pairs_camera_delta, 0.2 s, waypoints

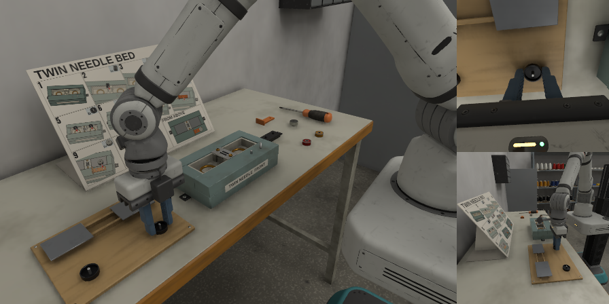R -132 135 593, 4 87 49, 69 -38 62, 29. Base. Camera 1229, -4 -87 -49

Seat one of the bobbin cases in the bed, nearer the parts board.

position x=+2 y=-29 z=-10 rotation rx=+0.1 ry=+0.3 rz=+0.1 grip=-27 | base forward=+0 left=+0 turn_left=+0.0
